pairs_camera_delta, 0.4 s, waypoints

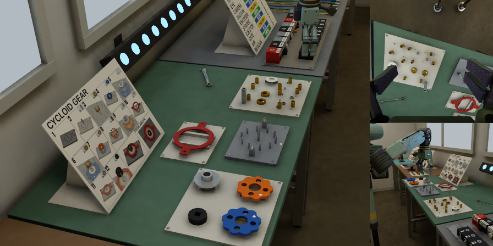R 401 -249 1697, 6 85 52, -8 52 -85, 120. Base. Camera 912, -6 -85 -52

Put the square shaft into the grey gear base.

position x=-4 y=+2 z=+1 grip=-40
